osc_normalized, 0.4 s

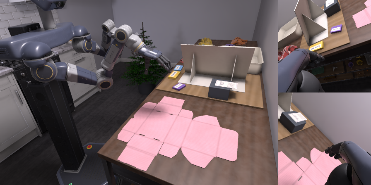R 589 -79 252, 16 1 -99, 98 -8 16, 96, tips 15 -12 123, 21 106 124, 4 106 125, -13 107 122, -28 104 102. L 361 288 210, 0 0 -100, -100 0 0, 96, tips 15 12 123, 21 -106 124, 4 -106 125, -13 -107 122, -28 -104 102. Base. Camera 640 -878 587, -16 86 -49, 99 14 -8

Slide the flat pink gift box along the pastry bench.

[0.187, -0.378, 0.101, -0.029, -0.125, -0.074, -1.00, 0.000, 0.000, 0.000, 0.000, 0.000, 0.000, 0.000, 0.000, 0.000, 0.000, 0.000, 0.000, 0.000, 0.000, 0.000, 0.000, 0.000, 0.000, 0.000, 0.000, 0.000, -1.00, 0.000, 0.000, 0.000, 0.000, 0.000, 0.000, 0.000, 0.000, 0.000, 0.000, 0.000, 0.000, 0.000, 0.000, 0.000, 0.000, 0.000, 0.000]
